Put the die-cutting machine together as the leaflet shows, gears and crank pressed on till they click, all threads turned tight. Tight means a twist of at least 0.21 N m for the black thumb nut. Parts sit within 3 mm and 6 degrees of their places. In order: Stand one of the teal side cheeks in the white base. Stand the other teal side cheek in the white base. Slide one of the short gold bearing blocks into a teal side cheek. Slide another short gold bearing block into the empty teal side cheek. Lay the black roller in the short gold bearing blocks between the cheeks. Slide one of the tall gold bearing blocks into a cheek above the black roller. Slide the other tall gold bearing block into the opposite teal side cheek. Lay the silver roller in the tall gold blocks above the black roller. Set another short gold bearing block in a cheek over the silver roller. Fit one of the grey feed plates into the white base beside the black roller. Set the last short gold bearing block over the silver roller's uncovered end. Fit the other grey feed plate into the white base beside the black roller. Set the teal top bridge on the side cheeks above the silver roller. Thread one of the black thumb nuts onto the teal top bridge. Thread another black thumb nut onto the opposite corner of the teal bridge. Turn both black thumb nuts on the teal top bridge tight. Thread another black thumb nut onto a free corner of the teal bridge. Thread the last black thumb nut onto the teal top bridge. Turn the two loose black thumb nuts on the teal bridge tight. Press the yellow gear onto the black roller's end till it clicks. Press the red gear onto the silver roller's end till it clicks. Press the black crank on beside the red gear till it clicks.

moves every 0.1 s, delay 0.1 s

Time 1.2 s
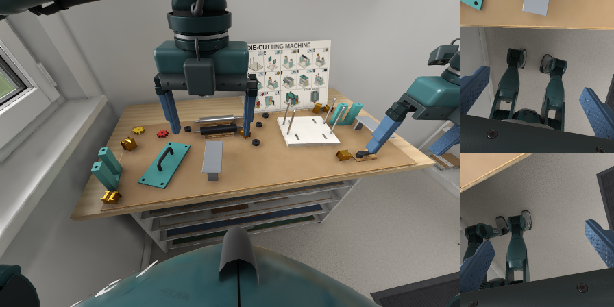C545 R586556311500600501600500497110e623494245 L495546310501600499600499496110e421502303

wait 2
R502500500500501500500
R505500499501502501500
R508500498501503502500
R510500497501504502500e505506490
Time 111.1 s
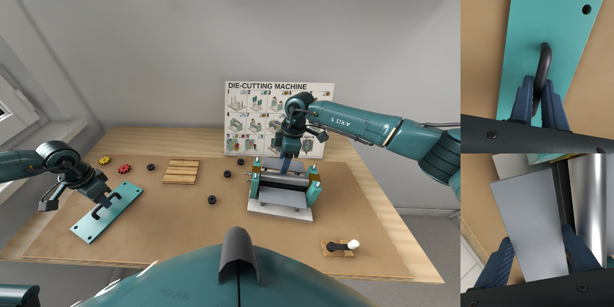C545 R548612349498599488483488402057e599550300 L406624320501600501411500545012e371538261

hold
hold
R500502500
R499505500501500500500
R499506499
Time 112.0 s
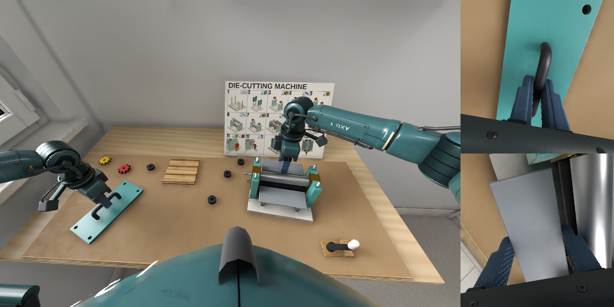C545 R548615349498599490483489402057e600552299 L406624320501600501411500545012e371538260

R499507500
R500506500
R500504500
hold
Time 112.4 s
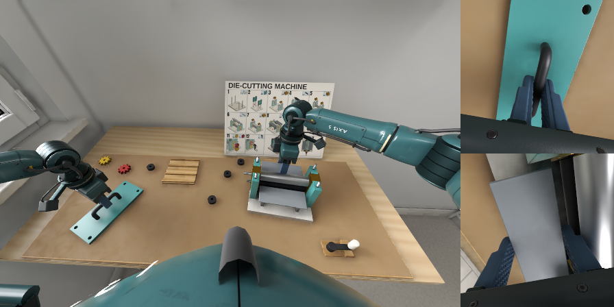C545 R548618348498599489483489402057e599553299 L406624320501600501411500545012e371538261

R500501501
hold
hold
R501501501501500500510
R501501501501500500505
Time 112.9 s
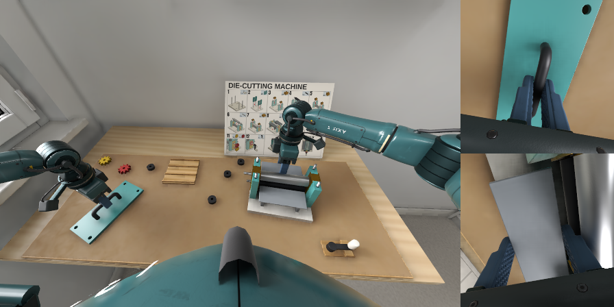C545 R548618349498599489483489402057e599553299 L406624320501600501411500545012e371538261

R500501500
hold
hold
hold
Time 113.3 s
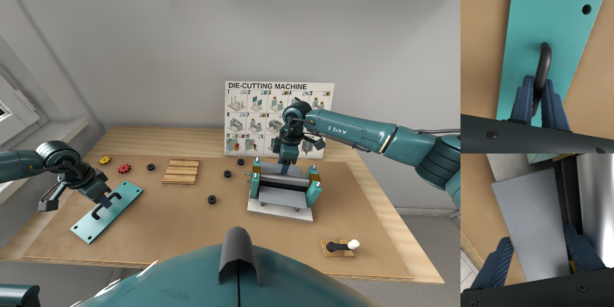C545 R548618349498599490483490402062e599553299 L406624320501600501411500545012e371538261

R500486501 L508490501500502500500
R503473504 L518480502500505500500
R516473510 L531473504500509500500
R531482516 L540470505500511500500
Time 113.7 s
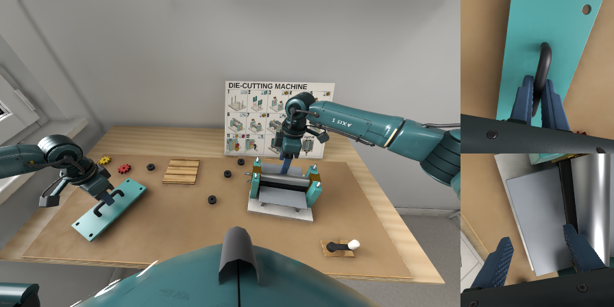C545 R549611350498599490483490402062e600550299 L411619320501600500413500550012e371537261

R541491520 L544470506500512500500
R545497521 L545472506500513500500e513486529
R548501518 L545473505500513499500e515484529
R549502512 L545473505500513499500
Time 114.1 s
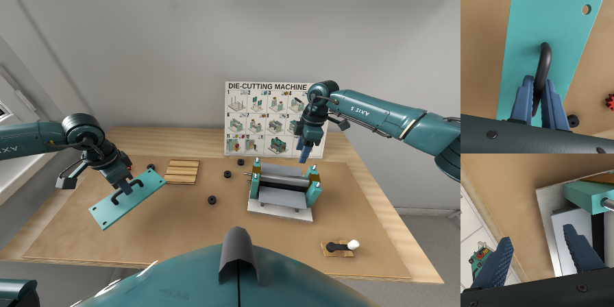C545 R568608358498599490483489402062e603548297 L430607322500600500425500566012e376534272

R548504497 L546475504500513500500
R544505484 L547477505501513500500
R537506475 L548481505501513500500
R527505474 L549484505500512500500e532486533
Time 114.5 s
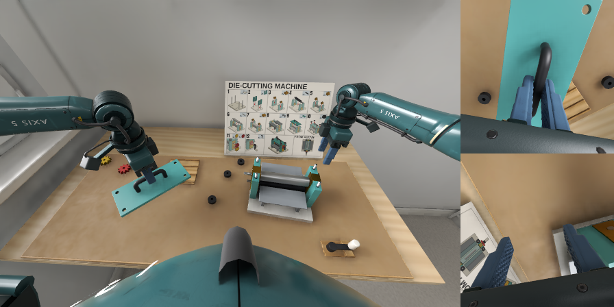C545 R588609355498599490483490402062e611547291 L450596324500600500439500579012e385527285

R515503483 L550487505500512500500e537488533
R504502494 L551488506500513499500e539490530
L550490505500513499500
R499500500 L547490505500512500500
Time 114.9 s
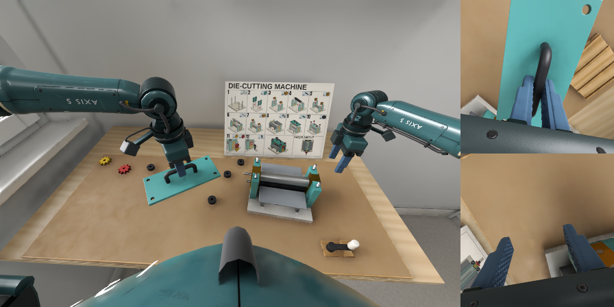C545 R593611349498599490483490402062e619547284 L472592326500600500456500590012e401522300

L529494502500507500500
L509497500
hold
hold
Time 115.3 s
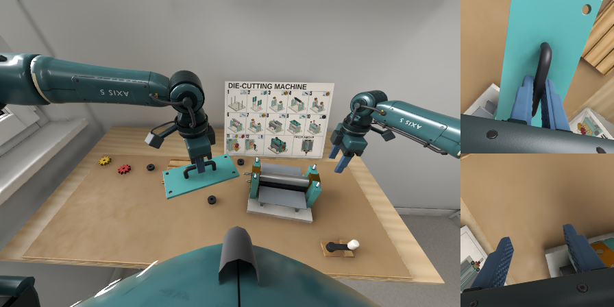C545 R593611349498599490483490402062e618547284 L483590327500600500464500593012e412521306

hold
hold
L521495502500506500500
L543492505500511500500
